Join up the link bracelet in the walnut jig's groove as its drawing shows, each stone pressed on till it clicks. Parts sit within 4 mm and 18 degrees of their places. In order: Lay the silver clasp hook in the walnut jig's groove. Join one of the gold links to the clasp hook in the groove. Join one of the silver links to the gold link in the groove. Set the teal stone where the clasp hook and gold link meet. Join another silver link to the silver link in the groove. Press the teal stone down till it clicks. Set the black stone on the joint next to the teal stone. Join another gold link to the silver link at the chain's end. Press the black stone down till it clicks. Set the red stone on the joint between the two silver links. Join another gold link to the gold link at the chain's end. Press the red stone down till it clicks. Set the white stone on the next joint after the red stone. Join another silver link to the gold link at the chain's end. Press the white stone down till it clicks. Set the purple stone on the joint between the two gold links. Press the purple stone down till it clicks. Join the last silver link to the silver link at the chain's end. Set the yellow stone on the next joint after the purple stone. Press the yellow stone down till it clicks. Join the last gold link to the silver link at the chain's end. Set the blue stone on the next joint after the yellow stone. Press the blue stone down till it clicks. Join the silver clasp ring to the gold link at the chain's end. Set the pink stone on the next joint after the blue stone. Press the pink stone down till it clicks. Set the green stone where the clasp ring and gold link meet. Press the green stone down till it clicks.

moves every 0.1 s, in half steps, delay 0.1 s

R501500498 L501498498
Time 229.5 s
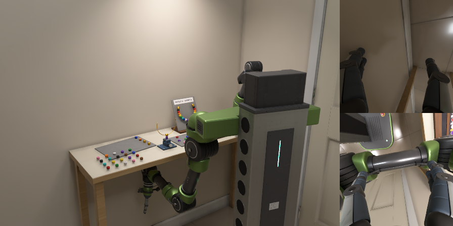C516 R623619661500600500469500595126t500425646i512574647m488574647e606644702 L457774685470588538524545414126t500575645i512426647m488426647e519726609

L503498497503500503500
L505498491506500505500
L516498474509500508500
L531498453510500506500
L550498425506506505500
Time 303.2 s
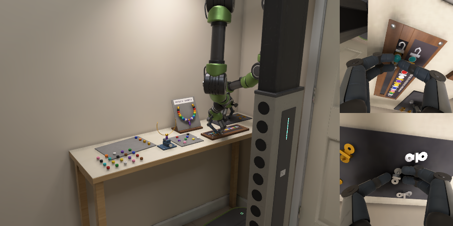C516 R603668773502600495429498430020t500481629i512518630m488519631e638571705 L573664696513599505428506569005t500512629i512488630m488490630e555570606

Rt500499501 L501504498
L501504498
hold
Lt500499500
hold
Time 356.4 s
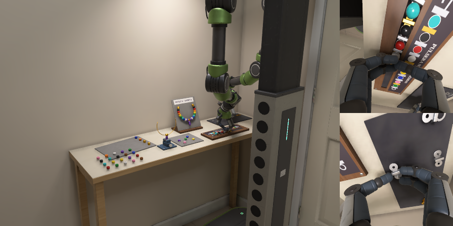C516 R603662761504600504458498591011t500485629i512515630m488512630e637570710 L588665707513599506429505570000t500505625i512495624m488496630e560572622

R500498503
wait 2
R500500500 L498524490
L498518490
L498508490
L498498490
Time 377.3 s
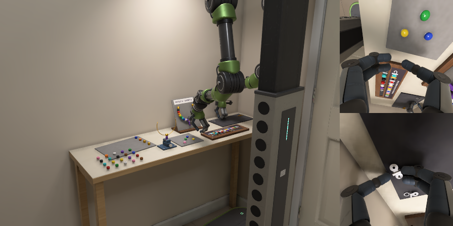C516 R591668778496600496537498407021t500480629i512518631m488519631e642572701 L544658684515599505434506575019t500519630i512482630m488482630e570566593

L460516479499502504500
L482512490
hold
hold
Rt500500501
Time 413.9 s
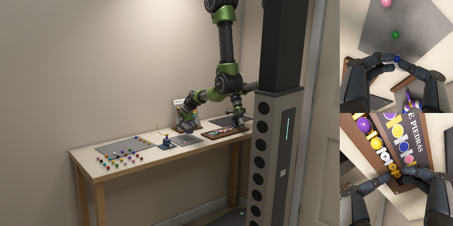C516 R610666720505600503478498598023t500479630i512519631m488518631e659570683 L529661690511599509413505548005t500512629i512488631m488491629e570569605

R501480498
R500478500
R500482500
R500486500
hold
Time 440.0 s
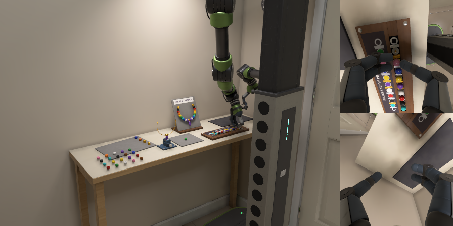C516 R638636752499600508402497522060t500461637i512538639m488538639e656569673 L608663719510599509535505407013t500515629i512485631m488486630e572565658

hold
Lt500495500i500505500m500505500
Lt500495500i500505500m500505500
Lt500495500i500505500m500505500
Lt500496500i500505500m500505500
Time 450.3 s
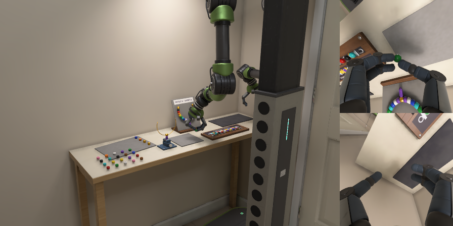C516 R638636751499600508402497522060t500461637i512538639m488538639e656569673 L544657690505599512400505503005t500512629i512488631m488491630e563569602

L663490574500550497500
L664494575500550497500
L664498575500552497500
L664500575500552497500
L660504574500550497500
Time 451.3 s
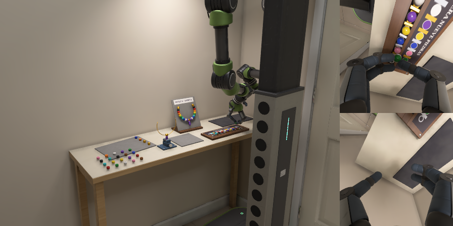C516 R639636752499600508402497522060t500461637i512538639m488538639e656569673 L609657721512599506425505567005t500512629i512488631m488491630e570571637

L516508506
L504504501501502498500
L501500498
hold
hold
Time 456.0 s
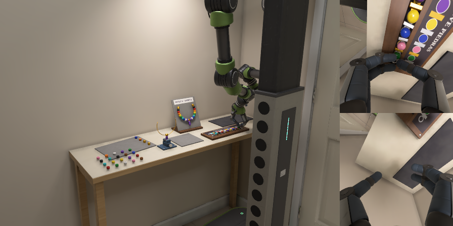C516 R639636752499600508402497522060t500461637i512538639m488538639e656569673 L613663723513599505428506570000t500508630i512492631m488493631e574569643

Lt500497498i500503499m500502499
L500502497i500503499
L500506497m500502499
L500510497
L501514498
L500520497t500499500
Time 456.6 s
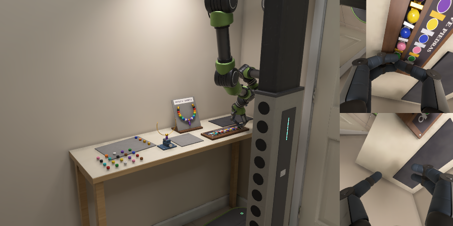C516 R638636752499600508402497522060t500461637i512538639m488538639e656569673 L613664723513599505429505570000t500505628i512495630m488495630e574569644

L500526497
L498530496
L499532494
L499534494
L499534494
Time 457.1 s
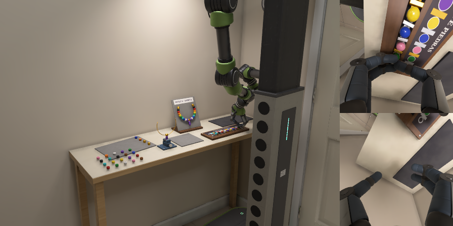C516 R638636751499600508402497522060t500461637i512538639m488538639e656569673 L613665723513599506429505570000t500504625i512494627m488495630e576568645

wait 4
L501526493
L501520493
L499510494
L498500493
L498492493
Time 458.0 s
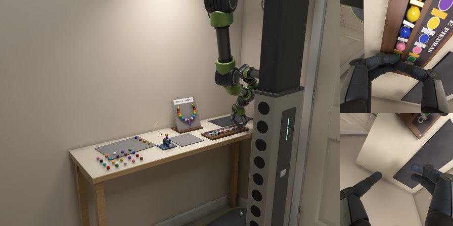C516 R638636751499600508402497522060t500461637i512538639m488538639e656569673 L613665723513599505429505570000t500504625i512494627m488495630e575569645

L499486494
L498484496t500503502i500498501m500498500
L500484497t500504501i500497500m500497500
L495484496500496500500t500514501i500487500m500487500
L493480496500490500500t500521501i500480501m500480501
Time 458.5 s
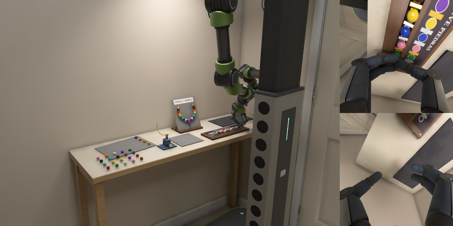C516 R639636752499600508402497522060t500461637i512538639m488538639e656569673 L613662723513599505429505570000t500506629i512494630m488494630e574569643

L484470494500476500500t500526505i500475505m500475505
L471462491497458500500t500522508i500478508m500478508
L455452488496438499500
L445446488494422498500
L439444486494410498500
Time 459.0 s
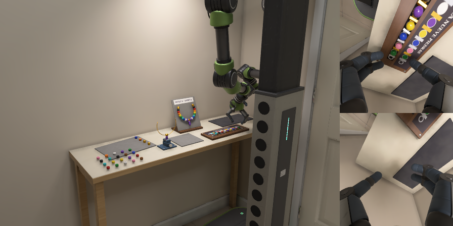C516 R639636752499600508402497522060t500461637i512538639m488538639e656569673 L608655722512599507415506552055t500537636i512465637m488465637e572570641

L435448485494406498500
L435454485494406498500
L436460486494408498500
L445470488495420496500
L455482488497434497500
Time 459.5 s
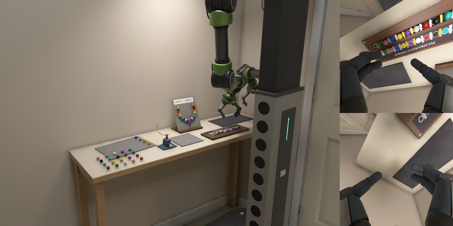C516 R638636752499600508402497522060t500461637i512538639m488538639e656569673 L594644719508599510402510485059t500539637i512463638m488463638e569570640

L471494491497456497500
L482504493498476499500
L493506496500490500500
hold
hold
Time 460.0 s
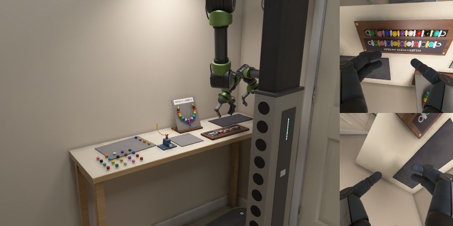C516 R638636752499600508402497522060t500461637i512538639m488538639e656569673 L588643718507599511412511454059t500539637i512463638m488463638e568570641

hold
hold
hold
hold
hold
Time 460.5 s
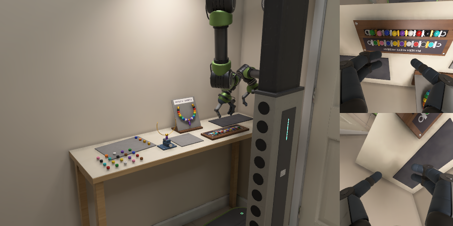C516 R638636752499600508402497522060t500461637i512538639m488538639e656569673 L588643718507599511412511454059t500539637i512463638m488463638e568570641

hold
hold
hold
hold
hold
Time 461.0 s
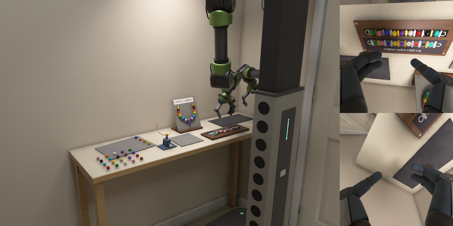C516 R638636752499600508402497522060t500461637i512538639m488538639e656569673 L588643718507599511412511454059t500539637i512463638m488463638e568570641

done
